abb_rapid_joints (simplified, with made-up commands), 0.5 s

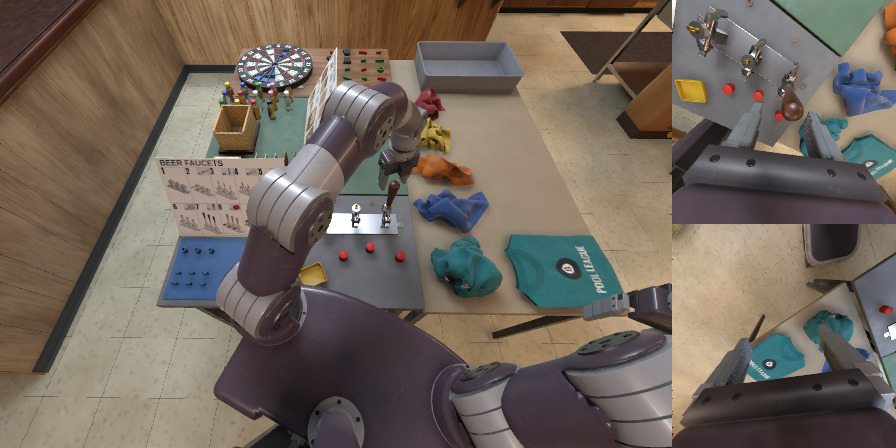R joints 43 25 -6 120 0 41 -43, 323 -434 359, 0 0 -100, 0 100 0, 94. L joints -11 40 23 68 0 48 -123, 544 91 274, 1 0 -100, 71 -70 1, 60. Torso joints 918. Base. Head 25 60. Camera 4 26 921, 45 21 -87, 42 -91 0
T_ROB_R: MoveAbsJ [43.1,25.3,-5.7,119.5,0.0,40.8,-43.1], v10, fine, tool0;
T_ROB_R: g_MoveTo 94.0;
T_ROB_L: MoveAbsJ [-11.3,40.1,22.6,68.0,0.1,48.3,-123.3], v10, fine, tool0;
T_ROB_L: g_MoveTo 59.6;
Set_torso [917.7];
Set_base [0.0,0.0,0.0];
Set_head [24.9,60.1];

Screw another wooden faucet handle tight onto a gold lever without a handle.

T_ROB_R: MoveAbsJ [43.0,25.4,-5.7,119.4,0.0,40.9,-43.0], v10, fine, tool0;
T_ROB_L: MoveAbsJ [-2.6,20.4,34.6,92.1,0.3,32.1,-87.5], v300, fine, tool0;
Set_base [-0.1,-0.1,0.0];
